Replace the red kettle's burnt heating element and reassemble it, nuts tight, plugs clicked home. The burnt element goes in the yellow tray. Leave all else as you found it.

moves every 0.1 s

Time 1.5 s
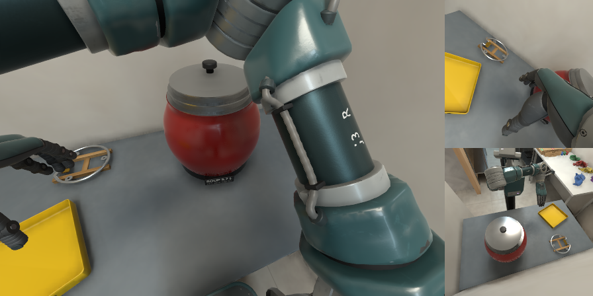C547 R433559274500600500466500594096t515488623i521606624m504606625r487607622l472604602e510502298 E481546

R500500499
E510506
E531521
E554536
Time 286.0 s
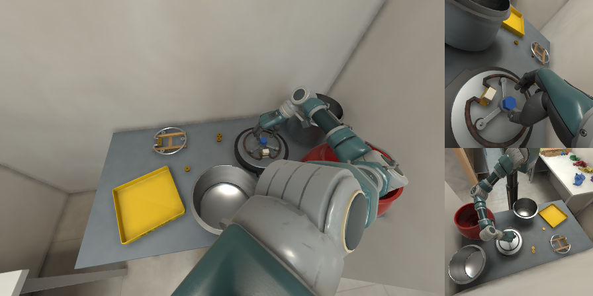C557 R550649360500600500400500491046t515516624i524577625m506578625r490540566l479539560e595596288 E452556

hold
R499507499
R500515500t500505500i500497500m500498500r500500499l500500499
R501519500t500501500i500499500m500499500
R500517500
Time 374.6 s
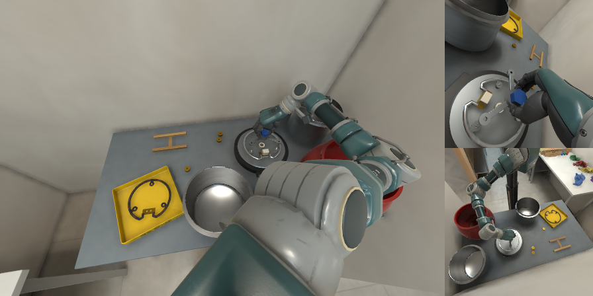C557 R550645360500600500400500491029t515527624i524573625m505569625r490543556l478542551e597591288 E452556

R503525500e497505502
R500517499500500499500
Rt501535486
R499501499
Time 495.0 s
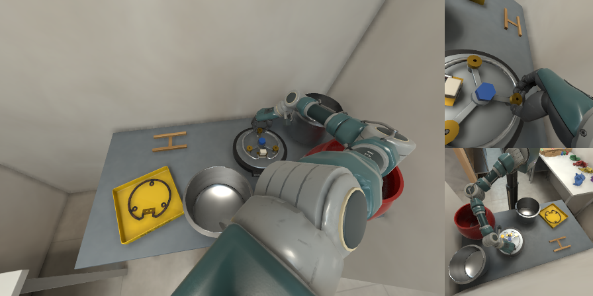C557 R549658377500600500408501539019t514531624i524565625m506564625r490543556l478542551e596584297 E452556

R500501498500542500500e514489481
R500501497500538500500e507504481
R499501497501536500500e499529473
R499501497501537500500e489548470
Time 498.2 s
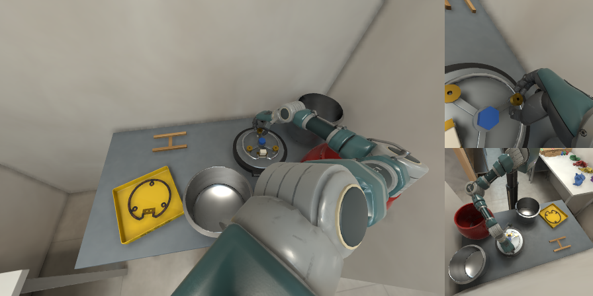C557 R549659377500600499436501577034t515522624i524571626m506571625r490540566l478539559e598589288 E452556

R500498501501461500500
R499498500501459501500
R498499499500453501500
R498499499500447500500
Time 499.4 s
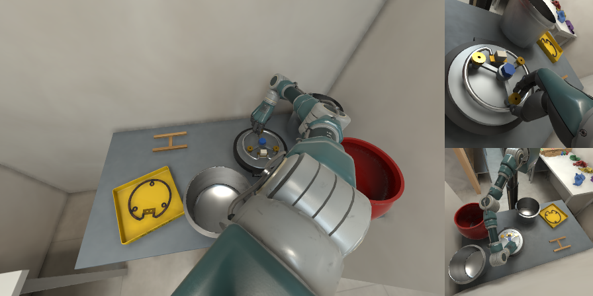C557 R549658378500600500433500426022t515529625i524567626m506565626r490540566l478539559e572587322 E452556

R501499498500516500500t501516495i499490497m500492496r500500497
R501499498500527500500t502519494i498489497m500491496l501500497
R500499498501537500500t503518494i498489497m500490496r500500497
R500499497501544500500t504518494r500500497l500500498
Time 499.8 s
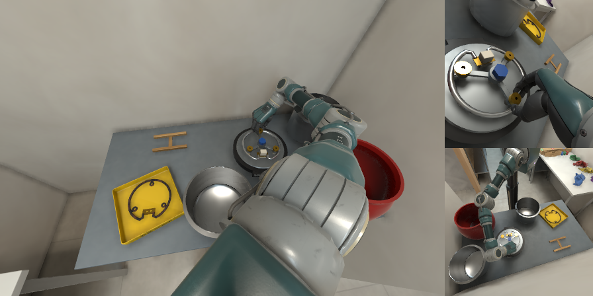C557 R549659378500600500409500459019t514531624i524566626m507564625r490540562l479539556e579587316 E452556

R500500497500549500500l500500498
R500500497500553500500r500500497l500501498
R500499497500553500500m499492497l500501498e529502459
R500499497501551501500
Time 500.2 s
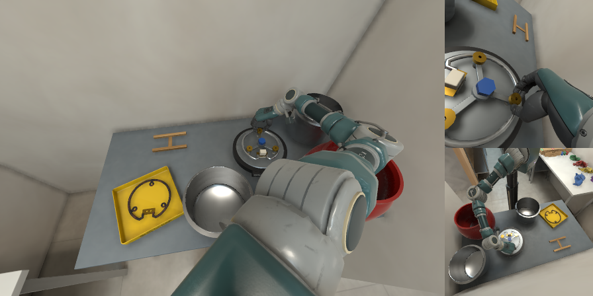C557 R549659378501600499404501528019t514530624i523565625m506563625r490540559l479540553e592587301 E452556

R500500497501548501500r500501498l500501498
R499500497501546500500e515495475
R498500497500543500500e506511475
R498500497500541501500r500501499l500501499e494536470
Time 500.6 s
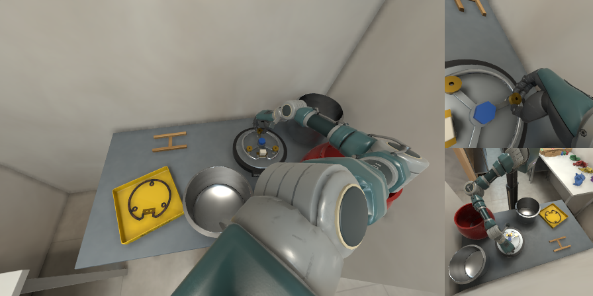C557 R549659377501600499438501578019t514530624i523565625m506563625r490541557l478541552e598587290 E452556

R498500498501543501500e484549470
R498500498501546500500
R497500498501549500500t505519494r499501499
R497500499500555500500
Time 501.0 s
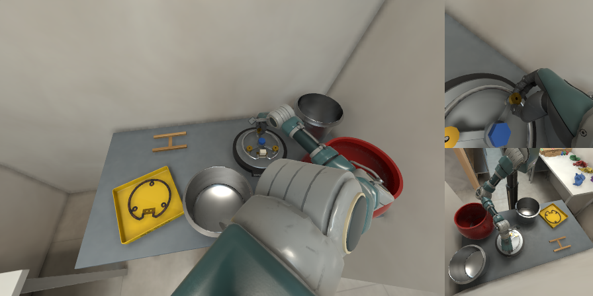C557 R549659377500600500497500600019t514530624i523565625m506563625r490542556l478542551e590606280 E452556

R497499499500560500500
R497499500501563500500
R497499500501564500500
R497499500501564500500
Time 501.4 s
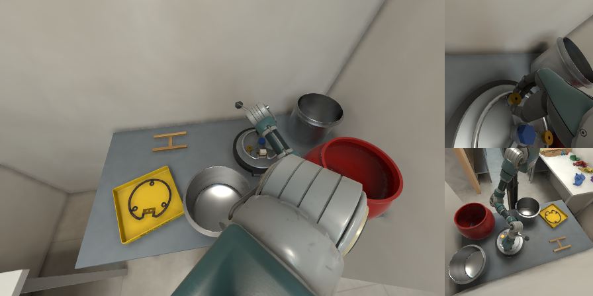C557 R549659377499600500575501567019t515530624i523565625m506563625r490542556l478542551e569623285 E452556

R498499500500558499500
R498498500500537499500
hold
R499498500501503500500
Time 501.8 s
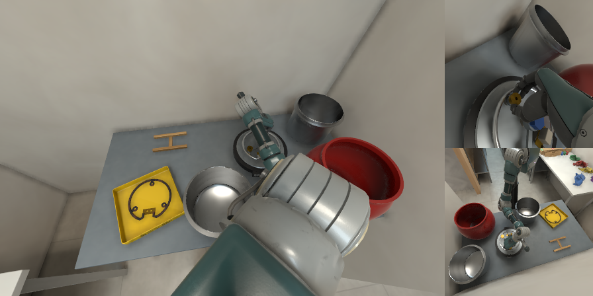C557 R549659377500600499596500529019t515530624i523565626m506563625r490542556l478542551e553627293 E452556

hold
Rt502513496i499492498m500495498
R500499500501499500500t501504499i500498499m500498499
R500499499501496500500t500499500i500501500m500501500e508498498
R500499499501489501500t500499500i500501500m500501500
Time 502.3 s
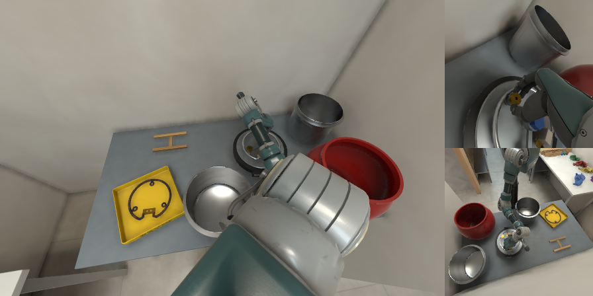C557 R549659377501600500595500531021t515529624i524567626m506564625r490542556l478542551e554626293 E452556

R500499499501479501500t500498500i500502500m500502500
R501499499500461500500t500498500i500502500m500502500
R501499499500446500500t500495500i500505500m500506500r500499502l500499501e554483472
R501499499500439500500t500495500i500503500m501506500r500499504l500498503
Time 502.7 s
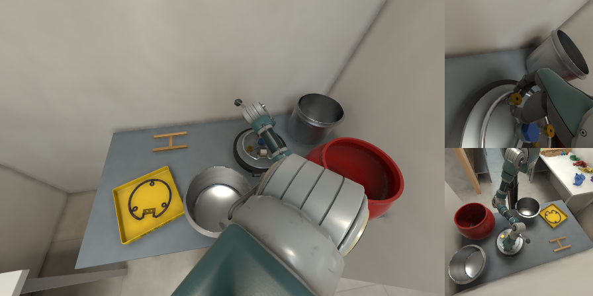C557 R549659377501600499569500573027t515527624i524570626m505568625r490542556l478542551e568623285 E452556

R501499498501438501500m501504500l501498506e560464478
R501499499501438501500r500499506l501499503
R501499499501441501500l501498503
R500498500501448501500r500499505l501499503
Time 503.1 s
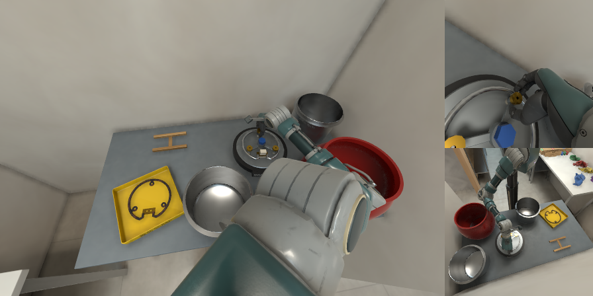C557 R549659377501600499490501599034t514523624i524572626m506572625r490540563l478540556e590606280 E452556

R500498500500455501500r500500502
R500498501500459501500r500500502
R500499501500460501500l500500501e505476522
R500499501500460501500
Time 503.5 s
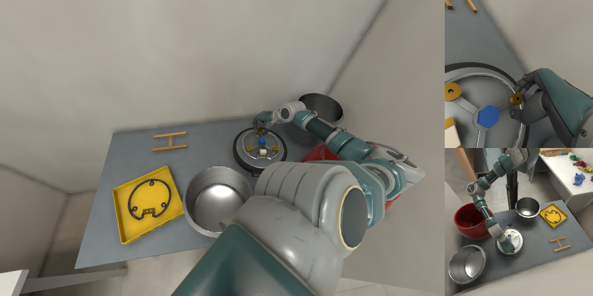C557 R549659377501600499435501576034t514523624i524572626m506572625r490540566l479539559e598590287 E452556

R499498500501459501500
R499498500501454500500
R499499499500448500500
R498498500500446500500
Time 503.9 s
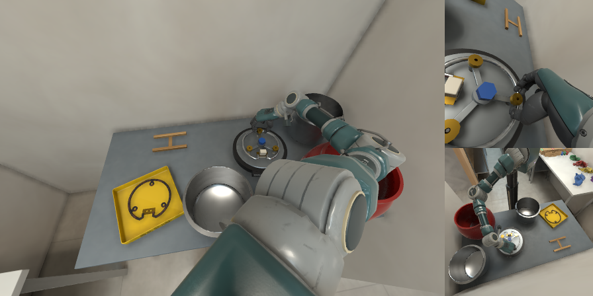C557 R549659377501600500402501522034t514523624i524572626m506572625r490540566l479539559e592590299 E452556

R498498500500447500500
R500498499500449500500t501502501i500496500m500497500
R501498499500451500500t501504501i500494500m500495500
R501498499500452500500t500504500i500494500m500495500
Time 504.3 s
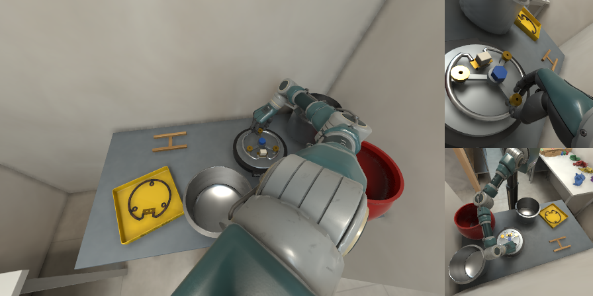C557 R549659377500600500412500452029t515525625i524568626m506569625r490540566l479539559e580588315 E452556

R500498498500463499500t500506500i500494500m500495500
R499498498500481499500t500502500i500498500m500499500
R501499497500500499500t500506499i499495499m500498499r500500499
R501499498500514500500t501513496i499492497m500495497r500500497l501501498
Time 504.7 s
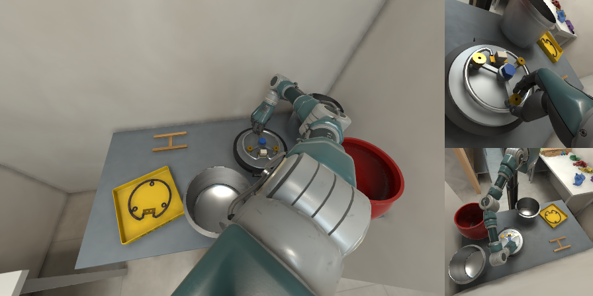C557 R549659377500600500432500427023t515528625i524566626m506566625r490540566l479539559e573588321 E452556

R501499498500525500500t502520493i498489496m499491496
R500499498501536500500m499490496r500500497l501500497
R500499497501544500500t503519494i498488497m500489497r500500497l501500498
R499500497501550500500t503517495m500491497l500500498
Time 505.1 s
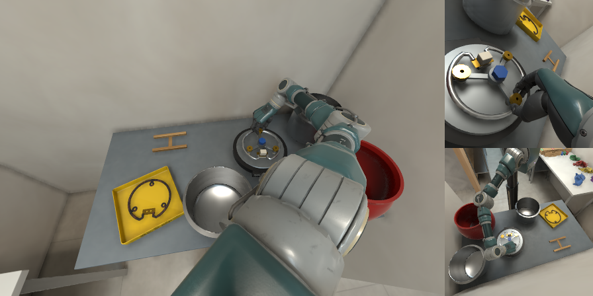C557 R549659377500600500406500465019t514531624i524565625m506565625r490540562l479539556e583587313 E452556

R499500497500554501500t503518494m500491497r500500497l500500498e532504458
R500500498500554501500t503520493l500500498
R500500498500551500500t504520493r500501497l500501498
R500500498501549500500i498489496l500501498
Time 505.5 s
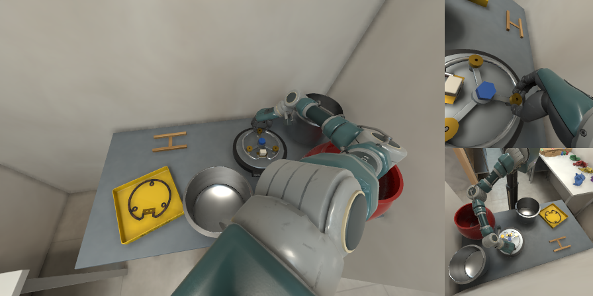C557 R549659377500600499407501537019t514531624i524564626m506564625r490540559l479540554e595588296 E452556

R500500498501546500500e513502472
R499500497500543500500i498488496r500501498l500501498e502521471
R499500498500542500500t503517495i498489497e488544469
R499500498500545500500t503519494i498488496m500490496r500501499e478552471
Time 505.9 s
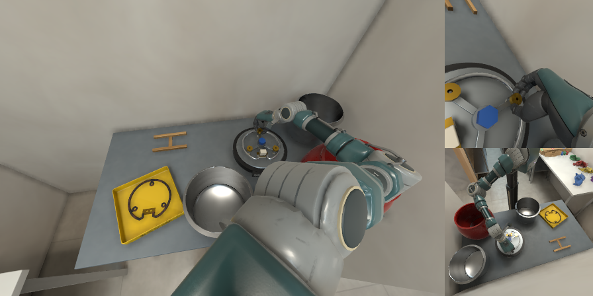C557 R549658377500600500446500584019t514531624i524565626m506565625r490541557l478541551e596595284 E452556

R499500498500547500500r500502499
R499501498500551499500t503516495m500491497
R499501498500557499500t503518494i497487496m500490496
R499500499500561500500
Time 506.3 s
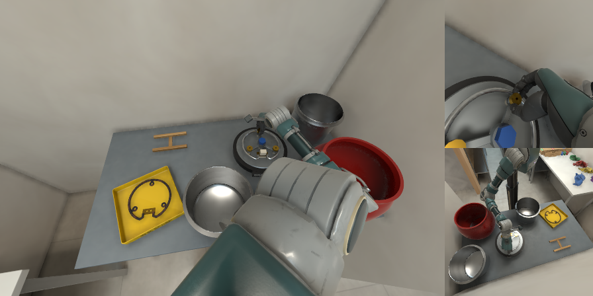C557 R549658377500600500514500599019t515531624i525565626m506564625r490543556l478541551e583615278 E452556

R499500499499563500500
R499500499499563500500m500491497
R499499499499563499500t502517494i498488496m500492497
R499499498500552499500t502519493i498487496
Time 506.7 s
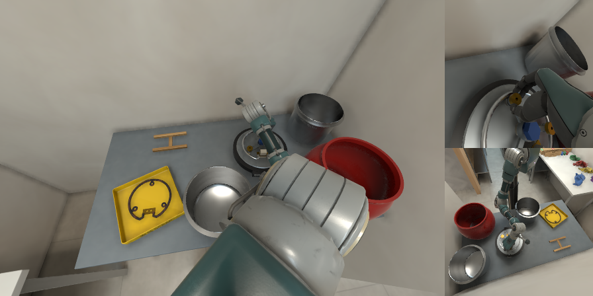C557 R549658377499600500586501552019t516530624i524565626m506564625r490543556l478541551e558627287 E452556

R500499498500529499500t501517495i498489497
Rt502518494i498488497
Rt502516495i498489497m500493497
Rt502519494i497488496m500492497
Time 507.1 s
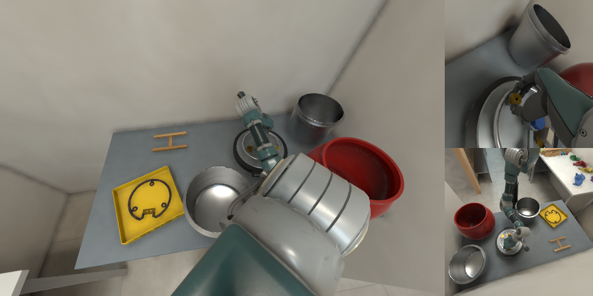C557 R549658377500600501596500528019t515531624i525565626m506564625r490543556l478541551e550628292 E452556

R500499498t501510497i498493498m500496498
R500499499499498500500t500501500i500499500m500499500
R500499499500493500500t500499500i500501500m500501500
R500499499500486500500t500499500i500501500m500501500e516497494
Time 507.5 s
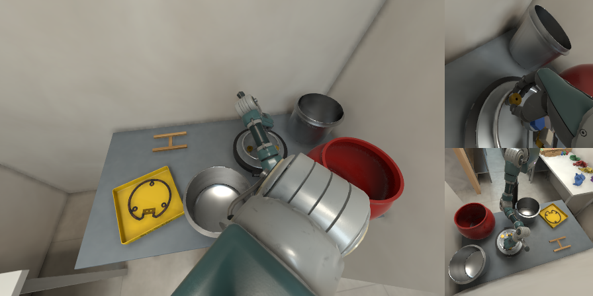C557 R549658377500600500595500531022t515529624i525566626m506565625r490543556l478541551e551628291 E452556

R500499499500473500500t500498500i500502500m500502500
R500500500500456500500t500498500i500502500m500503500
R501500499500443500500t499494500i500506500m500506500r500499502l501499502e557482471
R501499498500437501500i499504499m500504500r500498506l501498505
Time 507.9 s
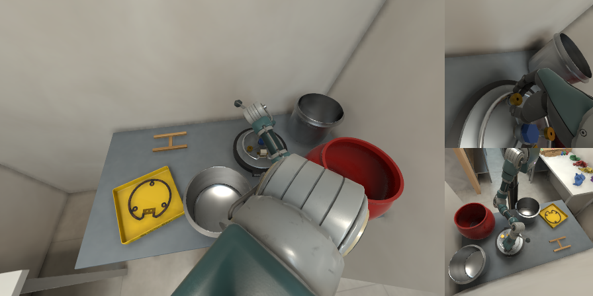C557 R549659377501600499565500576028t515526624i525569626m506569625r490543556l478541551e567624283 E452556

R501498499500437501500t500496500r500499504l500499504
R500499500501438501500r500497504l500499502
R500499500501442501500r500498504l500500502
R500498500501449501500
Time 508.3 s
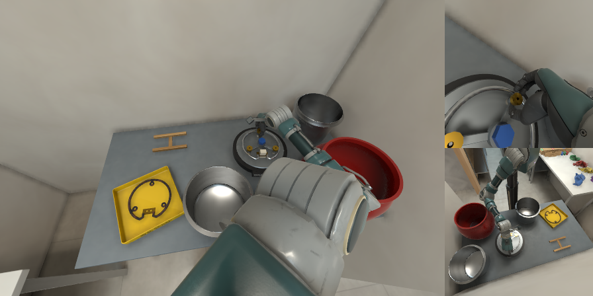C557 R549659377501600499484501599034t515522624i524572625m506571625r491539562l478539556e588608279 E452556

R500498500501454501500
R500498500501456501500r500500502l500500502
R500498501501457501500
R500498501500457501500r500501501
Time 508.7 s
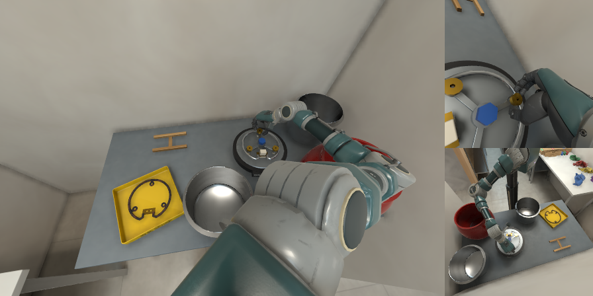C557 R549659377500600500429500571034t515522624i524572625m506571625r490539565l478539558e596594287 E452556

R499499500500453500500l501500501
R498498500500447500500
R498498500500444500500
R499498500500445500500
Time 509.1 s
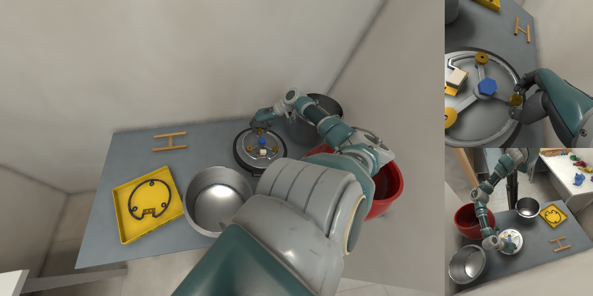C557 R549659377500600500400500507034t515522624i524572625m506571625r491540566l479539559e589591302 E452556

R500498500500447500500t500502500i500498500m500497500
R501498500500448500500t500505500i500492500m500495500
R501498499500449500500i500496500m500495500
R500498498500461500500t500504500i500496500m500495500
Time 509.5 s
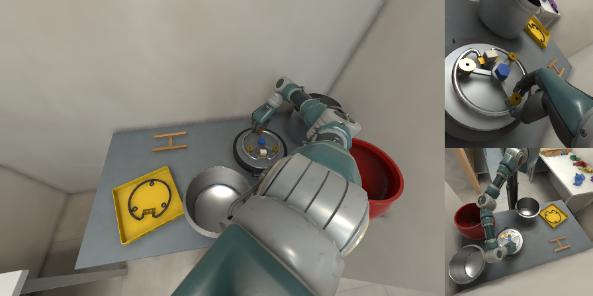C557 R549659378500600500421500438026t515526624i524567625m506567625r491540566l479539559e575588319 E452556

Rt500504500i500501500m500495500
R500499497500500499500t500504500
R501499497500513499500t500501500i499498500m500499500
R501500497500526500500t501506498i499495499m500497498r500500499l500500499
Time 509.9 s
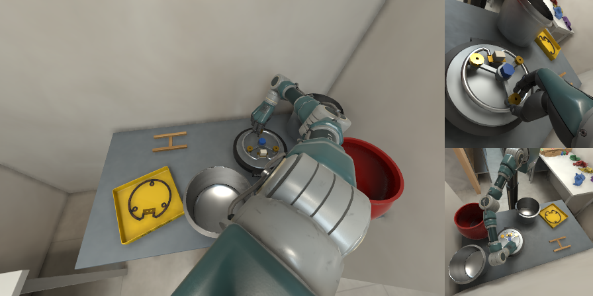C557 R549659378500600500427500431022t515529624i524568625m506564626r491540566l479539559e573588320 E452556

R500500497501538500500t502514496i499491498m500493497r500500497l500500497
R500500497501547500500t503520493i499490497m499490495
R500500497500554500500t503519494r500500497l500500498
R500500497500558501500t503520493i499490497m499490496r499500497l501501498
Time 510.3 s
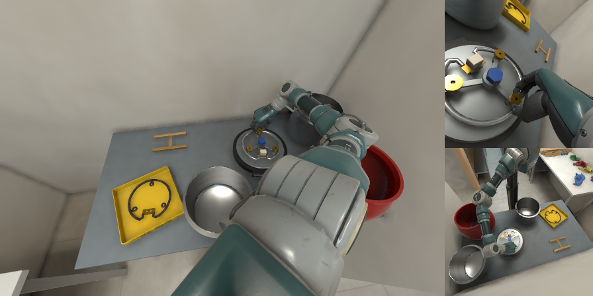C557 R549659377501600500401501485019t514530624i524565625m506563624r491540563l479540556e586589308 E452556

R500500497500557501500l501501498
R500500497501554500500m500491497r500500497l500501498
R499500498501550500500l500500498
R498500497501547501500r500501497l500500498e507514468
